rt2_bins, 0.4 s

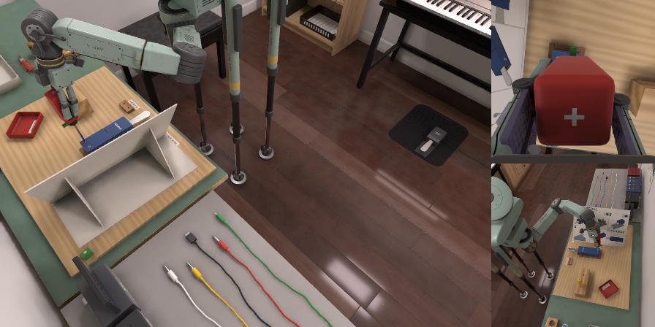R 723 83 217, 21 2 -98, 14 -99 1, 42. Base. Camera 833 966 941, -40 -41 -82, -72 70 -1

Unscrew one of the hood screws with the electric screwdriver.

0 128 128 128 128 128 128 187 128 128 128
